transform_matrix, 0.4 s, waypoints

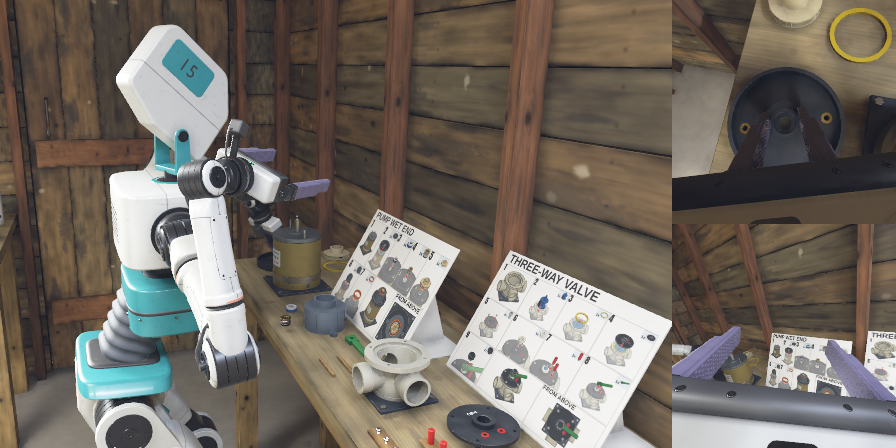R 250 -337 463, 82 56 -7, 51 -79 -33, 128. L 494 431 28, 46 14 -88, 30 -95 0, 42. Base. Camera -159 -1420 656, 40 88 -25, 91 -41 2
right matrix: 0.241 0.513 0.824 0.250 -0.238 -0.792 0.563 -0.337 0.941 -0.332 -0.069 0.463; gripper: 0.128
left matrix: 0.839 0.297 0.456 0.494 0.261 -0.955 0.141 0.431 0.478 0.001 -0.878 0.028; gripper: 0.042
base: 0.000 0.000 0.000

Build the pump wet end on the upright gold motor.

right matrix: 0.242 0.513 0.824 0.250 -0.237 -0.792 0.563 -0.337 0.941 -0.331 -0.070 0.463
left matrix: 0.842 0.292 0.453 0.496 0.259 -0.956 0.136 0.432 0.473 0.003 -0.881 0.038; gripper: 0.032
